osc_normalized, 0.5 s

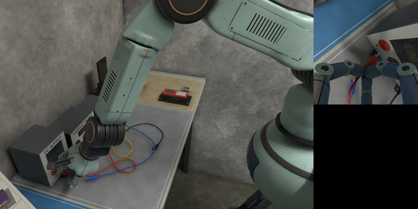R 601 190 51, 56 -6 -82, 34 -89 29, 2, tips 0 -10 132, 7 4 129, -7 6 133. Base. Camera 210 597 625, 25 -80 -54, -95 -30 0

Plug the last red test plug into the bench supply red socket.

[0.076, 0.026, -0.048, 0.012, -0.022, -0.004, 1.00, 0.000, 0.002, 0.001, -0.009, -0.006, -0.007, 0.001, 0.001, 0.001, 0.000, 0.000, 0.000]
